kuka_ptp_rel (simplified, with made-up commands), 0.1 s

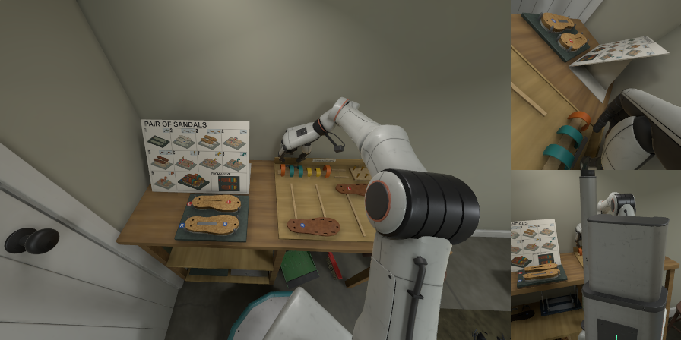R joints -34 36 68 15 86 -138, 542 490 866, 18 15 -97, -65 76 0, 31, tips 21 29 176, 21 103 178, 9 62 105, -14 57 94, -31 55 85. Torso joints 336. Base. Head 43 46. Camera 0 213 1403, 51 47 -72, 68 -73 0

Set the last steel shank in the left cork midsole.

PTP_REL {A1 0.20, A2 0.53, A3 0.05, A4 0.27, A5 -0.41, A6 -0.39}
GRIP(30.6)
